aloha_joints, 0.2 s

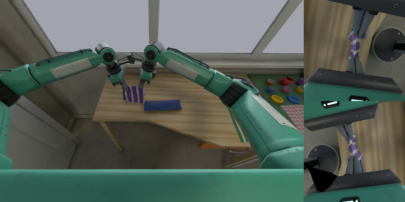R joints 69 15 -68 88 77 -87 -24, 602 61 926, -1 34 -94, 100 1 -1, 3. L joints 79 41 -83 100 89 -79 -31, 596 142 914, 0 -25 -97, -100 -2 1, 4. Torso joints 612. Base. Head 0 52. Camera 132 3 1395, 61 0 -79, 0 -100 0
[1.383, 0.713, -1.451, 1.743, 1.559, -1.378, -0.546, 0.04, 1.201, 0.255, -1.181, 1.533, 1.337, -1.514, -0.410, 0.02, 0.612, 0.000, 0.000, 0.000, -0.002, 0.907]

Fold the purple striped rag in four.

[1.384, 0.712, -1.452, 1.743, 1.557, -1.380, -0.544, 0.01, 1.202, 0.257, -1.182, 1.535, 1.336, -1.515, -0.409, 0.01, 0.612, -0.011, -0.048, 0.002, -0.002, 0.907]
